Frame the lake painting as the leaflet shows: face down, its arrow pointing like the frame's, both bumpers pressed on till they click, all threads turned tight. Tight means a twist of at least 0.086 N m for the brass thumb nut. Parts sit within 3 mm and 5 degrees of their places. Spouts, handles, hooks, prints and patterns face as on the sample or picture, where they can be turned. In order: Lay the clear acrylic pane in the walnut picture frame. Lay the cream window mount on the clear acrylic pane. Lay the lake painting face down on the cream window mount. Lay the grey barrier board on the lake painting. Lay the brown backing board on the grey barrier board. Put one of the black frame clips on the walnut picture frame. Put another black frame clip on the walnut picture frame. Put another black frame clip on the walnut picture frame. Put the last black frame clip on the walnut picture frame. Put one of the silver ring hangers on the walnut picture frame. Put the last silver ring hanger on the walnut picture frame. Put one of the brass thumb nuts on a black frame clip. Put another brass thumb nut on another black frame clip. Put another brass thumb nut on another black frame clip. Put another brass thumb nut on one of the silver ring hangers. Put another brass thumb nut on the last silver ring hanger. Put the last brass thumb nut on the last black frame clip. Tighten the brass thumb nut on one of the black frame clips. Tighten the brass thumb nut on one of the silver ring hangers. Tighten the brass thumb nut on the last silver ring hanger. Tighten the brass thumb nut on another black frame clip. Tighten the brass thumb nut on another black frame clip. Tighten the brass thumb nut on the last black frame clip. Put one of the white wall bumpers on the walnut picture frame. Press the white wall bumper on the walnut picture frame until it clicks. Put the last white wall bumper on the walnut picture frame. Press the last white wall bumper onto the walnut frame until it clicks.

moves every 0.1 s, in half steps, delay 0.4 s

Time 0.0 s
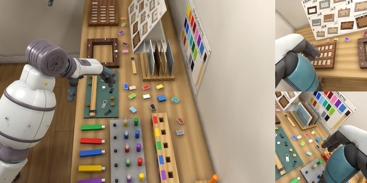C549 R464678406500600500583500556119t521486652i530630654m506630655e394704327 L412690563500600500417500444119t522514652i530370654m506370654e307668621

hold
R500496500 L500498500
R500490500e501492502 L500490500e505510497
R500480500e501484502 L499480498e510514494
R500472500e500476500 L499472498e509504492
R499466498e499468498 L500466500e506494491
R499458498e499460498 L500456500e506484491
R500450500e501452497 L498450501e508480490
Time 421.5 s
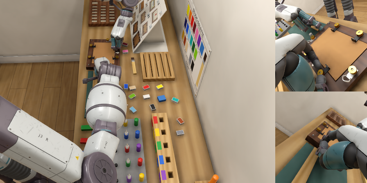C549 R465742480494597522482477596000t544596617i540636650m507550580e472685331 L481740532499600499516501599007t525461633i526423635m509445589e392637560

L500504504499438498500
L502504503499458498500
L503504501498474497500t499497500i500503500
L501504502t499495500i500505500
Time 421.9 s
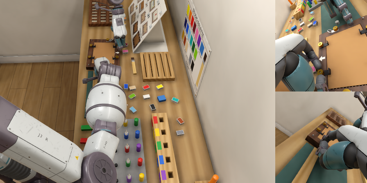C549 R465742480494597522482477596000t544596617i540636650m507550580e472685331 L481740533500600499456501590007t525461633i526423635m509445592e376634565

Li501505500
Lt500501500i500502500
Lt501497498i501504498m500500499
Lt502491495i502509495m500501496
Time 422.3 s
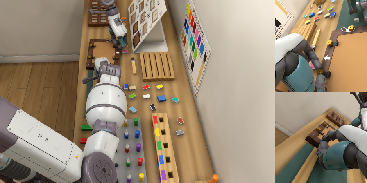C549 R465742480494597522482477596000t544596617i540636650m507550580e472685331 L481740533501600499437502578004t524459633i527425635m509446593e370632567

Lt502486493i503513492
Li502512493m500500496
L501504502500510500500t501486494i502513493m500500496e512498500
Ri497475506 L503504501501530502500i502513494m500500496
L503504501499546503500m500500496
L503506501498550501500m500500496
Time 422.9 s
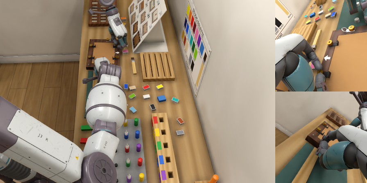C549 R465742480494597522482477596000t544596617i540636650m507550580e472685331 L481740533501600499438502578000t524457632i528427635m509446589e370632567

L502506499500552500500
L502506499501552502500m500500496
L502506499501552502500
L502506499501552502500
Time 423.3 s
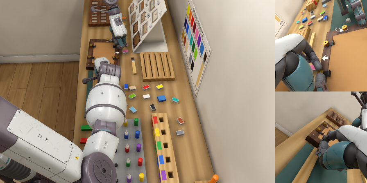C549 R465742480494597522482477596000t544596617i540636650m507550580e472685331 L481740533501600498458502591000t525457633i527427635m509446584e377634565

L502506499501552502500i503513492m500498498
L502506499501552502500
L502506499501554502500
L500506500501554502500
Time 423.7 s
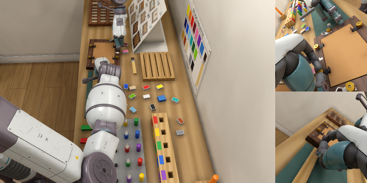C549 R465742480494597522482477596000t544596617i540636650m507550580e472685331 L481740533501600498496502600000t526457633i527427635m509446580e387637562

L500506500501542502500
L500506500501522502500
hold
hold
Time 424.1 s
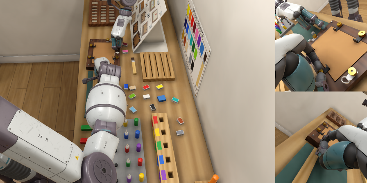C549 R465742480494597522482477596000t544596617i540636650m507550580e472685331 L481740533500600498534502594001t527457633i528427635m509444579e397638558

L502502503500500500500
hold
hold
hold
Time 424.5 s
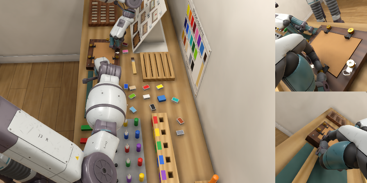C549 R465742480494597522482477596000t544596617i540636650m507550580e472685331 L481740532500600498547502588001t528457633i528427635m509444579e400638557

Ri498476506 Lt497488494i501512493
Lt499495497i501506497
Lt501500500i501500500
Lt501501500i501499500
hold
Ri497476506 L501506502t500502500i500499500
Lt500503500i500498500
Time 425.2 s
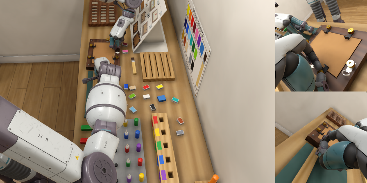C549 R465742480494597522482477596000t544596617i540636650m507550580e472685331 L481740532500600499547501588001t527457633i527427635m509444579e399638557

Lt500504500i500497500
hold
Lt498501500i499499500m500501505
Lm500500507
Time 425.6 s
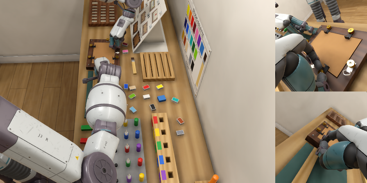C549 R465742480494597522482477596000t544596617i540636650m507550580e472685331 L481740532500600499547501588004t528459633i528425636m509444579e400638557

L501504502499488503500t497500500m500500507
L502506503499468503500m500500507
L500506504499446503500m500501506
Ri497476506 L500504504500428500500m500501506
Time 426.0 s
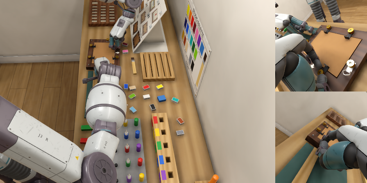C549 R465742480494597522482477596000t544596617i540636650m507550580e472685331 L481740532500600498547501588007t526461633i527423636m509445582e400638557

L501504506499416498500
L501502506499412498500
L501502506498418497500m500500501
Ri497477506 L500500504498428497500
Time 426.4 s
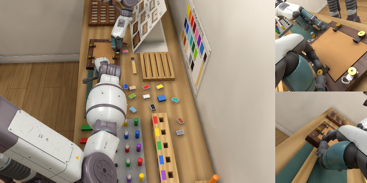C549 R465742480494597522482477596000t544596617i540636650m507550580e472685331 L481740533498600499512501599007t525461633i527423636m509445591e391638560

L500502504498444497500
L501504502498462497500t500499500i500501500
L503506501499480498500t499496500i500504500
Lt499495500i500505500
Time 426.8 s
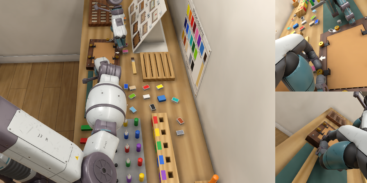C549 R465742480494597522482477596000t544596617i540636650m507550580e472685331 L481740533499600499453501588007t525461633i527423636m509446593e374635565

Li500505500
Lt500501500i500501500
Lt501495497i501506496m500500498
Lt501490495i502510494m500501496
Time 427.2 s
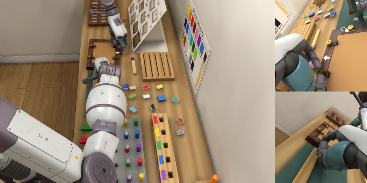C549 R465742480494597522482477596000t544596617i540636650m507550580e472685331 L481741533501600499438501578003t524459633i527426636m509446593e370633567

Lt502486493i503513492
Lm500500496
L501502502498514501500t502487494i503513493m500500496e513500499
L501504502498536501500m500500496
L502504499500550500500m500500496
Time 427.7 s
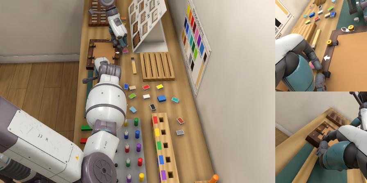C549 R465742480494597522482477596000t544596617i540636650m507550580e472685331 L481741533501600499438502578000t524457632i527428635m509446589e370633567

L502504499501552502500m500500496
L502504499501552502500
L502504499501552502500m500500496
L502504499501552502500
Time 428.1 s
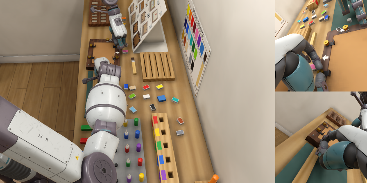C549 R465742480494597522482477596000t544596617i540636650m507550580e472685331 L481741533501600498457502590000t526457632i529427635m509446585e375635565

L503504501501552502500
Ri498477506 L503504501501552502500m500498498
L502506499501552502500
L502506499501552502500
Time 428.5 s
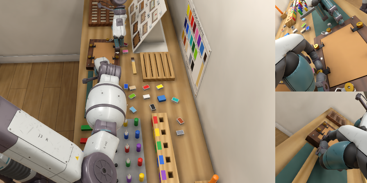C549 R465742480494597522482477596000t544596617i540636650m507550580e472686331 L481740533500600498494502600000t527457633i529427635m509446580e385637562

L502504499501552502500
L504506500502536503500e542496484
L504506500502516503500
hold
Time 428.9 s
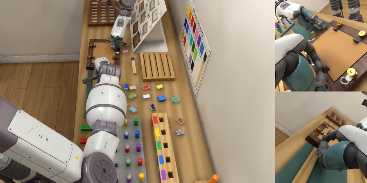C549 R465742480494597522482477596000t544596617i540636650m507550580e472685331 L480740533500600498533502594001t528457633i529428635m509444578e395639558

hold
L502502503500500500500
hold
hold
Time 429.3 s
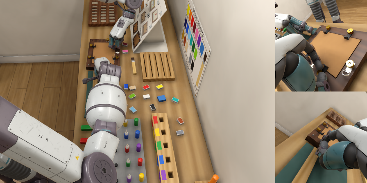C549 R465742480494597522482477596000t544596617i540636650m507550580e472685331 L480740533499600499548502588001t529457633i529428635m509444578e400638556

hold
Lt496486493
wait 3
Lt496489494i500512493
Lt499495498i500505498
Lt501500500i501500500
Lt501501500i501499500
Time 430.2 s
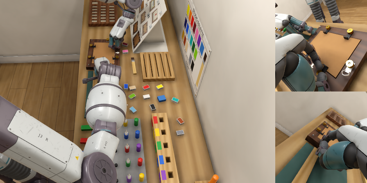C549 R465742480494597522482477596000t544596617i540636650m507550580e472685331 L480740533499600499548501588001t528457633i529427636m509444578e400638557

Li501499500
L501504502t500502500i500499500
Lt500503500i500498500
Ri497477506 Lt500505500i500496500
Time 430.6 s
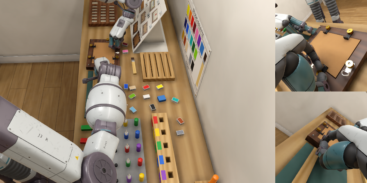C549 R465742480494597522482477596000t544596617i540636650m507550580e472685331 L481740533499600499548501588002t529457633i529427636m509444578e400638556

Lt499503500m500500502
Lt498501500i499498499m500501507
Lt497499500i498500499m500502509
L503498501t497499500m500502509
L503492501i498500500m500500507
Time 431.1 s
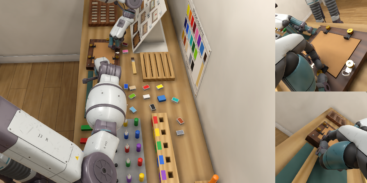C549 R465742480494597522482477596000t544596617i540636650m507550580e472685331 L480740533499600499548501588008t528462633i529423636m509444578e400638556

L505488504498488501500t498500500m500500505
L504488507498474501500t499500500m500499504
L504494507500458500500
L505500509500444500500
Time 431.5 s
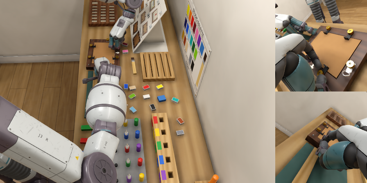C549 R465742480494597522482477596000t544596617i540636650m507550580e472685331 L481739532499600499548501588006t525461633i527422635m509446589e400637557

L505502511497436499500
L506500510497436499500
L506502510499436498500
L508502509499434498500
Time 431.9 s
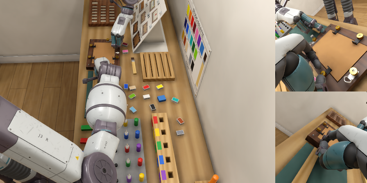C549 R465742480494597522482477596000t544596617i540636649m507550580e472685331 L481737533499600499520501598007t524461633i526422635m509445593e393636560

L506502510499434498500
L505502511499436498500
L505502511499444498500
L505502509499454498500
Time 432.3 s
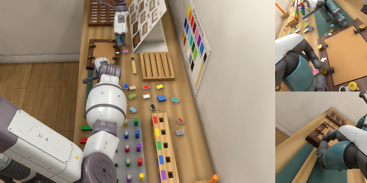C549 R465742480494597522482477596000t544596617i540636649m507550580e472685331 L483737535499600499471501596007t524461633i526422635m509445593e380635564

L505502504499472498500e481484507
hold
hold
hold
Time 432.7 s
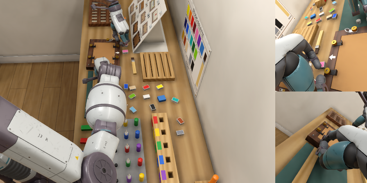C549 R465742480494597522482477596000t544596617i540636650m507550580e472685331 L483736536500600498434501575007t524461633i526422635m509445593e370632567

L502500496
L502496485
L503492470
L503492456500498500500
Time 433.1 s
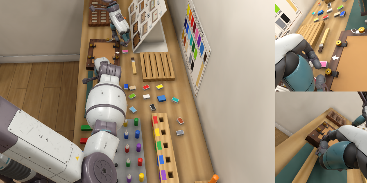C549 R465742480494597522482477596000t544596617i540636649m507550580e472686331 L483736536500600498431502573007t524461633i526422635m509445593e370630567

L503496444
L502502438
L501510441500500500500
L504514449
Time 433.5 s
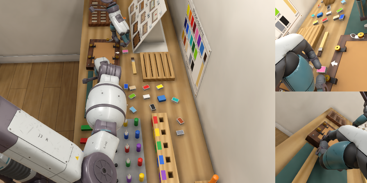C549 R465742480494597522482477596000t544596617i540636649m507550580e472685331 L483734530501600498431502572007t524461633i526422635m509445593e370629568

L503514463
L502512480
L503508493
hold
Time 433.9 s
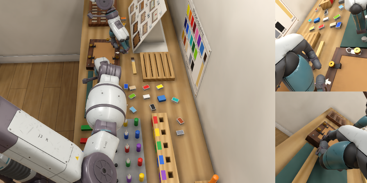C549 R465742480494597522482477596000t544596617i540636649m507550580e472685331 L483735517501600499430501572007t524461633i526422635m509445593e372629567

hold
hold
L493502497500518500500
L484502493500538500500
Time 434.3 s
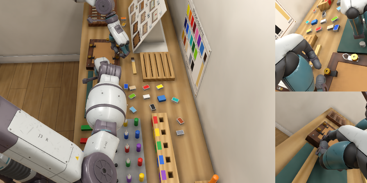C549 R465742480494597522482477596000t544596617i540636650m507550580e472685331 L483737514501600499430502572007t524461633i526422635m509445593e373630567

L480504491500552500500
L478504490498560501500
L479504489498560501500
L482506490501554502500e534506491
L489516493499534503500e528506492
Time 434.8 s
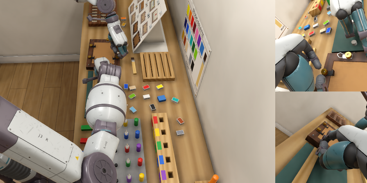C549 R465742480494597522482477596000t544596617i540636649m507550580e472685331 L480736512502600499450502586007t524461633i526422635m509445593e374632566

L497522499499514503500
L498526504
L501518506
L501510509500506500500
